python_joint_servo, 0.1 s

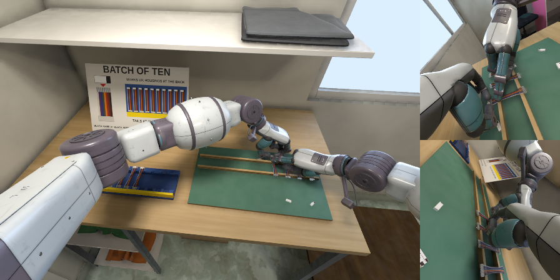R joints 56 73 -58 113 59 -18 -20, 654 -317 20, 45 -1 -89, 50 83 24, 0, tips 44 96 117, 41 135 150, 8 49 80. L joints 88 10 -80 73 85 -52 -30, 710 -242 18, -4 -5 -100, -8 100 -4, 4, tips 24 -40 133, 27 -73 135, 9 -56 79. Torso joints 469. Base. Head 0 46. Camera 200 1 631, 70 0 -71, 0 -100 0
right.servo_j([0.971, 1.276, -1.018, 1.972, 1.034, -0.309, -0.345])
right.gripper.move(0.000)
right.move_thumb(0.044, 0.096, 0.117)
right.move_index(0.041, 0.135, 0.150)
right.move_middle(0.008, 0.049, 0.080)
left.servo_j([1.543, 0.170, -1.405, 1.275, 1.487, -0.915, -0.526])
left.gripper.move(0.004)
left.move_thumb(0.024, -0.040, 0.133)
left.move_index(0.027, -0.073, 0.135)
left.move_middle(0.009, -0.056, 0.079)
torso.move(0.469)
base.move(0.000, 0.000, 0.000)
head.move(-0.001, 0.798)

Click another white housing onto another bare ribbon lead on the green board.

right.servo_j([0.976, 1.250, -1.014, 1.964, 0.978, -0.395, -0.324])
right.move_thumb(0.045, 0.096, 0.118)
right.move_index(0.043, 0.123, 0.153)
left.servo_j([1.543, 0.164, -1.403, 1.266, 1.490, -0.916, -0.531])
left.gripper.move(0.000)
left.move_thumb(0.025, -0.047, 0.131)
left.move_index(0.028, -0.067, 0.132)
